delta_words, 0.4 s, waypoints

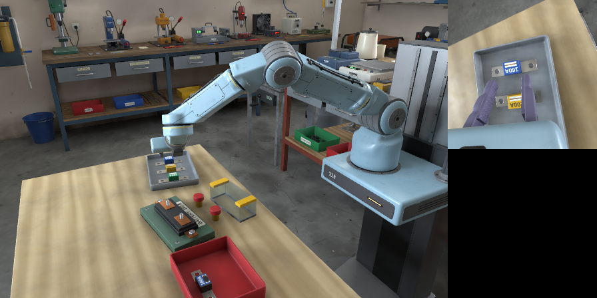R -173 492 1062, -18 75 64, 97 1 26, 40. Base. Camera 1399, -1 42 91, 100 2 0

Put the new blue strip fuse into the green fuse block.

R left 12 down 36 away 27 tipaway 0 close 1 B500500500
